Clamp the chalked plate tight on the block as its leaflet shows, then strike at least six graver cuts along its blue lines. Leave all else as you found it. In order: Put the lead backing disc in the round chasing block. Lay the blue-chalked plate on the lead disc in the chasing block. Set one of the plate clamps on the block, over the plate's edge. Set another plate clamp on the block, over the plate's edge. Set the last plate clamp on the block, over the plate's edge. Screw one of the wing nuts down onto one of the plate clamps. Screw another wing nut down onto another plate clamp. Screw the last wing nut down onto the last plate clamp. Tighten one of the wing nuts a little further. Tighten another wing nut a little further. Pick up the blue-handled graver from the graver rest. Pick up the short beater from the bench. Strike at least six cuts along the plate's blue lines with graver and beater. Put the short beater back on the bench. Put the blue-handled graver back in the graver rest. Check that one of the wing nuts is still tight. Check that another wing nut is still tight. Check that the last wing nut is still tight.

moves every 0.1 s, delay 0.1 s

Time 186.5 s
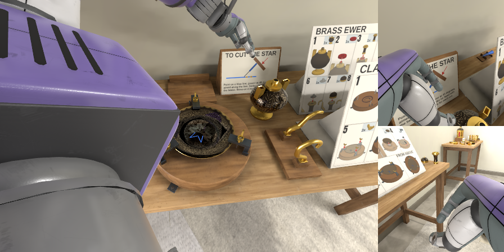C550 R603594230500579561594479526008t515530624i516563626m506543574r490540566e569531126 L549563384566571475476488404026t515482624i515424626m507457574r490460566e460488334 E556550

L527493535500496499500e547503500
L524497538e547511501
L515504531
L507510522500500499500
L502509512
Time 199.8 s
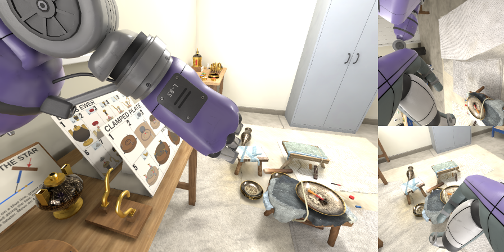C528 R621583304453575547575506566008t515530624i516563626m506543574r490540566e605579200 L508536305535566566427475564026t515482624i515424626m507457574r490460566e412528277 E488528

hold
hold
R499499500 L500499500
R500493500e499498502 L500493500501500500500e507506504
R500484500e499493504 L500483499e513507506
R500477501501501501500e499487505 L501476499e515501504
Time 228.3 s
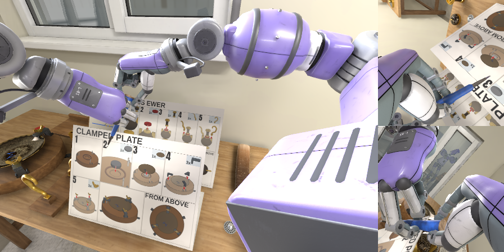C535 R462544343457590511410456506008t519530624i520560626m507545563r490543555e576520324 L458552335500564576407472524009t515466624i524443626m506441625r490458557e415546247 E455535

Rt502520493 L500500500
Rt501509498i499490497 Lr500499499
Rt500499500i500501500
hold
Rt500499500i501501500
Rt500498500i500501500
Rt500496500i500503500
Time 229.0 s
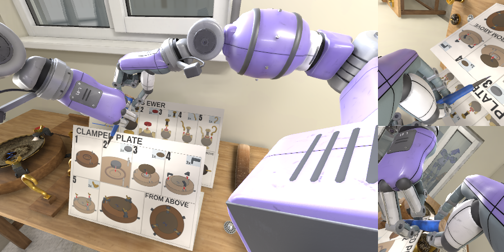C535 R462544343457590511410457506011t519528624i520563626m507545563r490543555e576520324 L458552335500564576407472524010t515466624i524443626m506441625r490457556e415546247 E455535

Rt498491500i499511499m500499505r500498504
Rt497493500i497510499m500499506r500499505
Rt497497500m500500506r500500506
Ri497502500m500500506r500499506
R502494500i498500500m500500505
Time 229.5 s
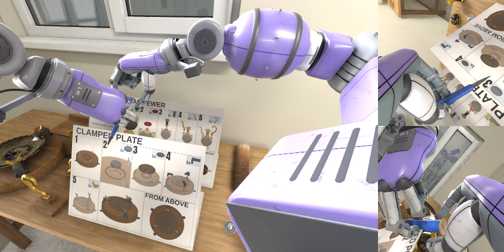C535 R462544343457590511410457506024t516520625i517574625m507544569r490542561e576520324 L458552335500564577407472524010t515466624i524443626m506441625r490457556e415546247 E455535

R506487499t499500500r500499503
R513481498m500500502
R520477498r500500501
R528480499
R535485501499500499500
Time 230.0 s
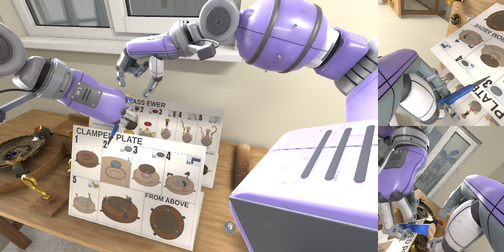C535 R469535343457590511410456506023t515520625i515574625m507544574r490540566e580522322 L458552335500564577407472524010t515466624i524443626m506441625r490457556e415546247 E455535

R535490502498500498500
R530493503
R519496502
R507499501500501499500
R500500500
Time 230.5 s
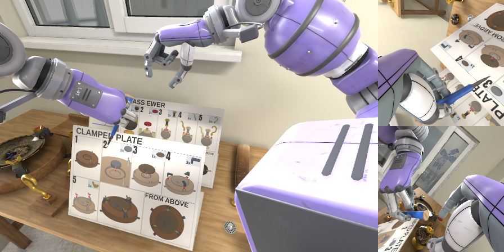C535 R483531344458590509410458507023t515520625i515574625m507544574r490540566e587532317 L458552335500564577407472524010t515466624i524443626m506441625r490457556e414546247 E455535

hold
R500500500
Rt500498501i500502501m500500502
Rt500490501i501512501m499501514r500498508
Rt500479501i503522501m497518538r499504532
Rt500473498i505526498m498549546r497536553
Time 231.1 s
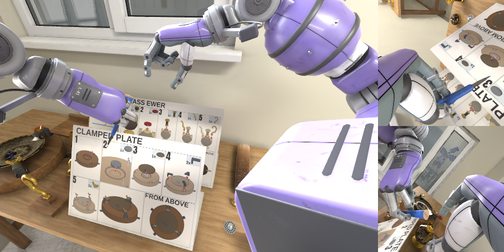C535 R483531344459591510409459507034t515514626i516582627m506544584r490539572e587531317 L458552335500564576407472524010t515466624i524443626m506441625r490457556e415546247 E455535

Rt500478497i505517497m499558532r497564544
Ri503510498m500538511r496559520
Rm500519500r501527502
Rr501511498
Rt500501500i500497501m500499500r502503499
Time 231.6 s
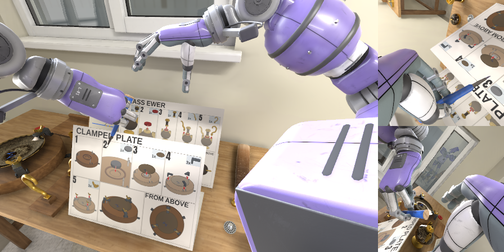C535 R483531344459591510409459507096t515488623i521606624m504603625r487602623e587531317 L458552335500564577407472524010t515466624i524443626m506441625r490457556e415546247 E455535

R508503498t500506501i500488501m500490500r500497499
R519507496t500511501i500484501m500487500r500490499
R531510494t500515501i500488500m500488500r500490499e514529485
R540513492t500510501i500498500m500499500r500492500e516536479
R545516491t500501500i500499500m500499500r500499500e515541475
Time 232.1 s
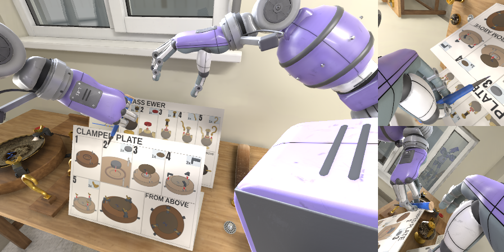C535 R493535342459591510409458508073t515502624i521590625m504591625r488594621e590540314 L458552335500564577407472524010t515466624i524443626m506441625r490457556e414546247 E455535

R549519490t500502500i500498500m500498500r500496500e513544471
R550522492t500514500i500491500m500494500
R548523495t500499500i500499500m500499500r500499500
R547528498t500499499m500499500r500499500
R544532501r500499500
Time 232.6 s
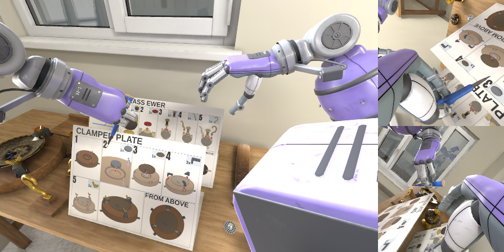C535 R519546338459590510410458508065t515507625i521586625m504588625r488590621e597562298 L458551335500564577407472524010t515466624i524443626m506441625r490457556e415546247 E455535

R540535505498500498500t500499500
R538537509495501496500
R535538511494502494500
R535540512493502493500e505500487
R532540513493502493500
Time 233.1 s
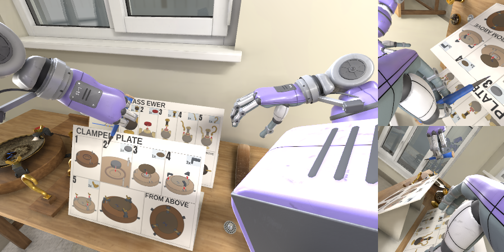C535 R540566341464593505408463512068t515505625i521588625m504588625r488589621e597574285 L458551335500564577407472524010t515466624i524443626m506441625r490457556e415546247 E455535

R531541515492503492500
R527543519492503492500
R521544524493503492500
R513543528493503493500
R506542532493503493500
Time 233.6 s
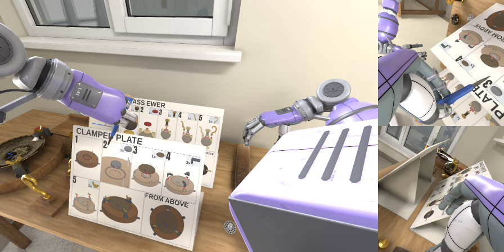C535 R555590351476597492405478521068t515505625i521588625m504588625r488589621e598572284 L458552335500564577407472524010t515466624i524443626m506441625r490457556e414546247 E455535

R501541534493502493500
R497542536494503493500
R496541531494503493500 Lt501481493i498511496
R495541525495503493500
R495535518496502495500
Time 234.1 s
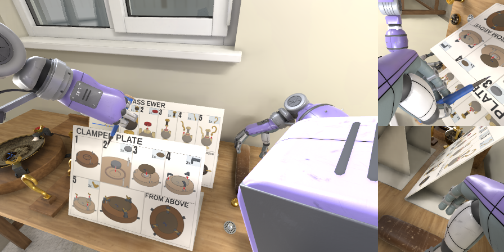C535 R555613368488597478404494527068t515505625i521588625m504588625r488589621e592566301 L458552335500564576407472524009t515466624i524443626m506441625r490457556e415546247 E455535

R496528513497502496500 L500500500
R497517508e491498511
R499506503500501499500e498498504
hold
hold
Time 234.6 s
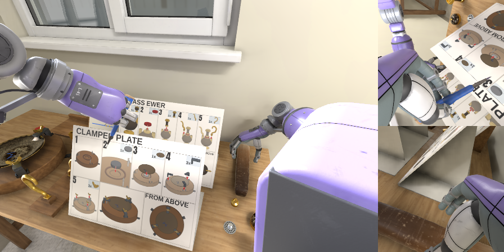C535 R554623372492596475404500529068t515505625i521588625m504588625r488589621e586566309 L458552335500564576407472524009t515466624i524443626m506441625r490457556e415546247 E455535

R499506500500499500500
R499512500
R499516501501499500500
R499518501
R500518501
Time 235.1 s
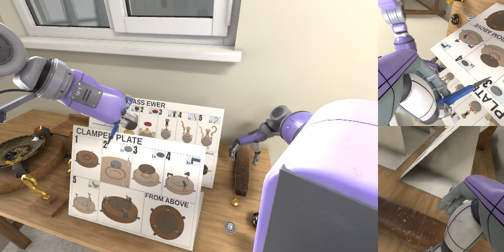C535 R554628372493597475404500528068t515505625i521588625m504588625r488589621e584567310 L458552335500564576407472524009t515466624i524443626m506441625r490457556e415546247 E455535

R500516501
R500513500
R500509500
R500505500 Lt503481494
hold
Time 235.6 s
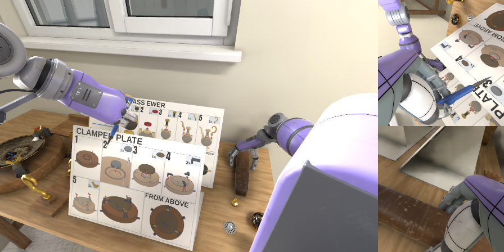C535 R554635373492597475404500528068t515505625i521588625m504588625r488589621e580571311 L458552335500564577407472524009t515466624i524443626m506441625r490457556e415546247 E455535

hold
hold
Rt500504500i500494500m500495500r500495500
hold
Ri500495500m500495500r500495500
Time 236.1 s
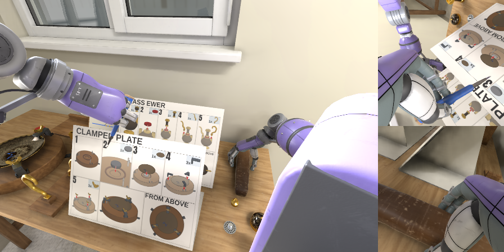C535 R554636373492597476404500528063t515507625i521585625m504585625r488587621e580571311 L458552335500564577407472524010t515467624i524443626m506441625r490457556e415546247 E455535

Rt500503500i500495500m500495500r500495500
Rt500503500i500495500m500495500r500495500
Rt500504500i500495500m500495500r500495500
Rt500504500i500495500m500495500r500495500
Rt500504500i500495500m500495500r500495500
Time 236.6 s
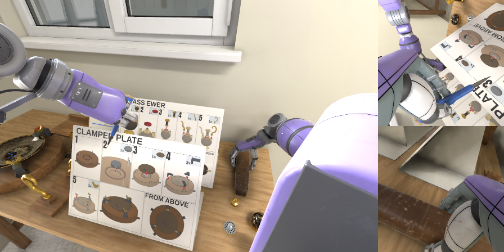C535 R554635373492597476404500528051t515512625i521577625m504577625r488579621e580571311 L458552335500564576407472524010t515467624i524443626m506441625r490457556e415546247 E455535

Rt500504500i500495500m500495500r500495500
Rt500501500i501500500m500499500r500494500
Rt501516498i500493499m500497499
Rt502532492i499485496m500493497
Rt503542487i499478494m500489497r500495499
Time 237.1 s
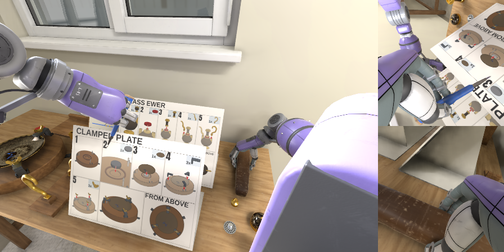C535 R554636373493597476404500528044t515514625i521573625m504574625r488573622e580571311 L458552335500564576407472524010t515467624i524443626m506441625r490457556e415546247 E455535

Rm500489497r500494498
R500494500t503542486i500476493m501486496 L498500499
R500485500 L493500496
R499472500 L489499493501499500500
R499460498m500487496 L488499492
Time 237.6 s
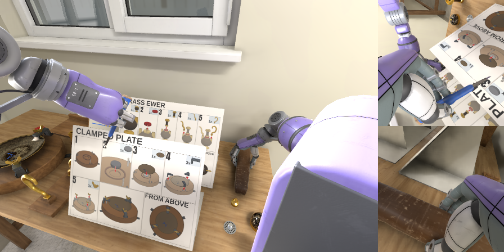C535 R554632372492597475404500528042t516516625i521573625m504573625r487573621e581570310 L456552334500564577407472523010t515467624i524443626m506441625r490457556e414546246 E455535

R500453492499501500500 L487499491501498502500
R499450484498502500500 L484499490501496503500
R498452475497503501500 L483500489502494503500
R498453469496506501500 L480501487503493503500
R499455468495508502500 L479501486503493504500
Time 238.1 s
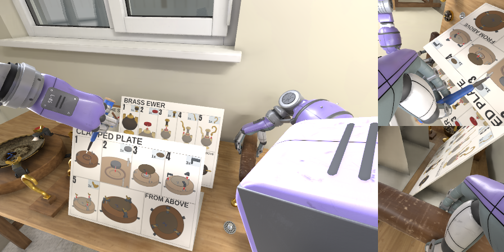C535 R553607364491596473405500532042t516516625i521573625m504573625r487573621e593563302 L447551329492562578407467516010t515467624i524443626m506441625r490457556e409547240 E455535

R499456469494510502500 L478502486503493505500e485500480
R496456470493510503500 L478504487503492505500
R492454472494508503500t501542486e508499486 L478508487503492505500
R486453478495507502500 L479511488503492505500
R479454486494507502500 L480512489503492504500
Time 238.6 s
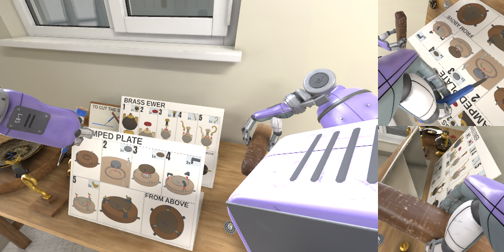C535 R551583348483593466412501547042t516516625i521573625m504573625r487573621e600565290 L435554322475556579409459500010t515467624i524443626m506441625r490457556e401549229 E455535

R472456493494507502500 L480513489503492504500
R469460500494507503500 L480516490503492505500
R470466505493509503500 L482517490503492505500
R473472507491513504500 L483517491503493504500
R474475508490514504500 L485516492503493504500
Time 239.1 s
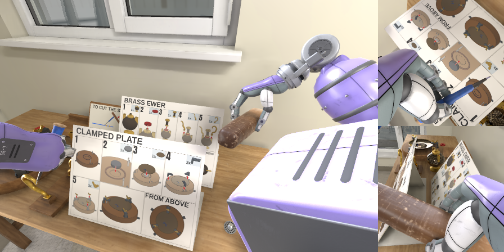C535 R535562346474587459420504560042t515516625i521573625m504573625r487574621e599558297 L424561316459548577414452484010t515467624i524443626m506441625r490457556e397555218 E455535

R471474508491512503500 L486515492502494504500
R465474509493510502500 L487513493502495503500
R458476511494509501500 L488511494
R453481511493508500500 L490509495500499501500
R450487511493508500500 L491508495
